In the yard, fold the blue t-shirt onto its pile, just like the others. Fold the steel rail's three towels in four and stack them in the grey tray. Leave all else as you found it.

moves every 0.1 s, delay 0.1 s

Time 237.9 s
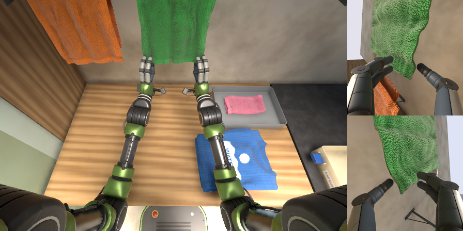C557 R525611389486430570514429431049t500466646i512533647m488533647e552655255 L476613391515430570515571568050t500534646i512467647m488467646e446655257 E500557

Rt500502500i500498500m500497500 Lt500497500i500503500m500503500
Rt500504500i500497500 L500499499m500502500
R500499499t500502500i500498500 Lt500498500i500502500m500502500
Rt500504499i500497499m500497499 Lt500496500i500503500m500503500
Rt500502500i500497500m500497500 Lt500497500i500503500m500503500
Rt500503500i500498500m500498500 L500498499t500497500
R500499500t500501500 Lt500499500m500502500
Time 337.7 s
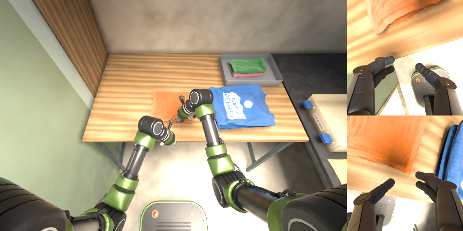C557 R518687368513594531591476533044t500469646i512530647m488530647e547650274 L488694340489593534590524463044t500531646i512470646m488470646e445655250 E500557

R486505486488520509500 L518499467486482491500
R485509486487520509500 L519499467486482491500
R484513485487519509500 L520499466485482491500
R483514485487518509500 L520499466485483491500
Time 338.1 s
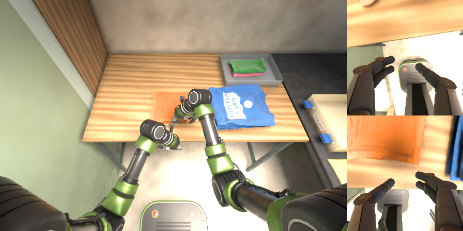C557 R514689363508598515598489514044t500469646i512530647m488530647e547650275 L494694329493598517597511479044t500531646i512470646m488470646e444655247 E500557

R485514487488516508500 L518499470486486492500
R487512489490512507500 L515499477489489494500
R492508493494508504500 L509499485493493496500
hold
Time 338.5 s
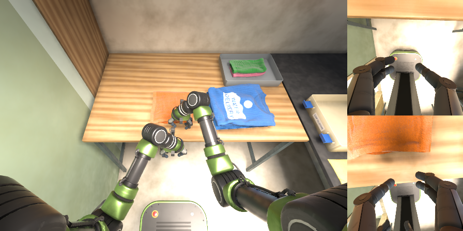C557 R509693359501600502600499498044t500469646i512530647m488530647e547650275 L499694320499600502600501494044t500531646i512470646m488470646e443655245 E500557

hold
hold
L500500499
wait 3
B505500500
